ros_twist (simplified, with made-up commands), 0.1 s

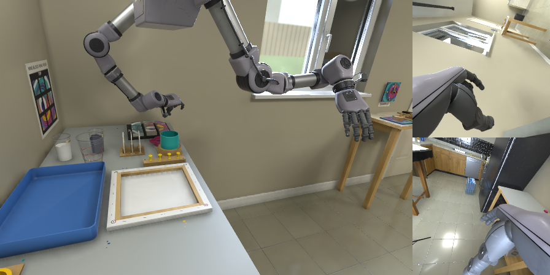R 557 -412 251, 28 -10 -95, -47 -88 -5, 96, tips 15 -12 123, 26 105 124, 5 106 125, -16 106 122, -40 102 103. L 135 328 145, 26 68 -69, -88 -12 -46, 40, tips 15 -9 124, 24 -84 126, 5 -44 74, -11 -40 66, -27 -38 60. Base. Camera -204 -852 474, 39 84 -37, 92 -39 6

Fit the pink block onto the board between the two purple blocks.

right_twist: {linear: {x: 0.000, y: 0.000, z: 0.000}, angular: {x: 0.00, y: 0.00, z: 0.00}}
right_gripper: {position: 0.096}
right_thumb: {thumb_x: 0.000, thumb_y: 0.000, thumb_z: 0.000}
right_index: {index_x: 0.000, index_y: 0.000, index_z: 0.000}
right_middle: {middle_x: 0.000, middle_y: 0.000, middle_z: 0.000}
right_ring: {ring_x: 0.000, ring_y: 0.000, ring_z: 0.000}
right_little: {little_x: 0.000, little_y: 0.000, little_z: 0.000}
left_twist: {linear: {x: 0.039, y: -0.053, z: -0.005}, angular: {x: -0.04, y: -0.24, z: -0.03}}
left_gripper: {position: 0.041}
left_thumb: {thumb_x: 0.000, thumb_y: 0.000, thumb_z: 0.000}
left_index: {index_x: 0.000, index_y: 0.000, index_z: 0.000}
left_middle: {middle_x: 0.000, middle_y: 0.000, middle_z: 0.000}
left_ring: {ring_x: 0.000, ring_y: 0.000, ring_z: 0.000}
left_little: {little_x: 0.000, little_y: 0.000, little_z: 0.000}
cmd_vel: {linear: {x: 0.000, y: 0.000}, angular: {z: 0.00}}
